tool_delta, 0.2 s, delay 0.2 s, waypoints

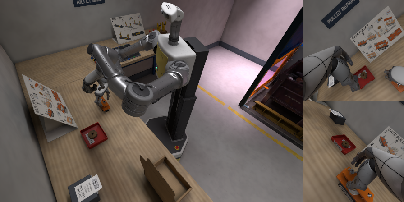R -307 837 794, 0 100 -2, -55 -1 -83, 59, tips 12 13 134, 25 89 136, 7 88 135, -11 44 71. L -297 620 665, 0 100 0, 86 0 51, 22, tips 15 -24 122, 17 -78 124, 7 -47 80, -11 -44 71. Base. Camera 938, 3 72 70, 100 -4 0

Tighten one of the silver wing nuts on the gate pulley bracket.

R506506500500500500501t500500500i500500500m500500500r500500500 L500500500500500500501t500500500i500501500m500500499r500500500 B500500500
